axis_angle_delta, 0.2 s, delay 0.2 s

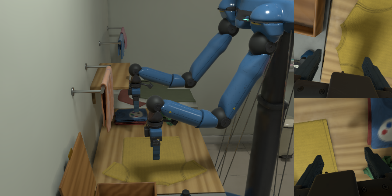R 602 -198 182, 0 0 -100, 0 -100 0, 94. L 541 287 181, 0 0 -100, 0 -100 0, 94. Base. Camera 663 1422 901, -7 -92 -38, -100 8 -1

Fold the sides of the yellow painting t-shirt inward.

right position: 0.0 -0.1 -3.9; rotation: 0.10 0.97 -0.24 0.1
left position: 0.1 0.0 -3.8; rotation: 0.43 0.89 0.14 0.1
base: 0.0 0.0 0.0
